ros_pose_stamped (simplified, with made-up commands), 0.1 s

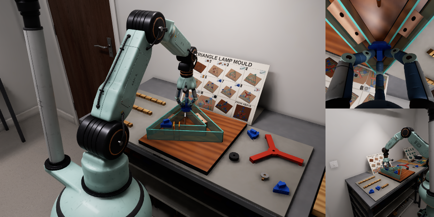R 530 58 107, -1 0 -100, 1 100 0, 24, tips 0 -20 146, 17 10 147, -17 10 146. Base. Camera -403 -551 756, 66 54 -52, 61 -79 -5
pose: {position: {x: 0.5305, y: 0.0576, z: 0.1070}, orientation: {x: -0.005, y: -1.000, z: 0.002, w: 0.007}}
gripper: {position: 0.0237}
thumb: {thumb_x: 0.0000, thumb_y: -0.0199, thumb_z: 0.1464}
index: {index_x: 0.0175, index_y: 0.0099, index_z: 0.1467}
middle: {middle_x: -0.0171, middle_y: 0.0098, middle_z: 0.1464}
base: {forward: 0.0000, left: 0.0000, turn_left: 0.000}

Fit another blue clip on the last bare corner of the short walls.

pose: {position: {x: 0.5301, y: 0.0580, z: 0.1160}, orientation: {x: -0.007, y: -1.000, z: 0.002, w: 0.007}}
gripper: {position: 0.0244}
thumb: {thumb_x: 0.0000, thumb_y: -0.0200, thumb_z: 0.1465}
index: {index_x: 0.0177, index_y: 0.0099, index_z: 0.1466}
middle: {middle_x: -0.0170, middle_y: 0.0100, middle_z: 0.1463}
base: {forward: -0.0001, left: -0.0001, turn_left: 0.000}
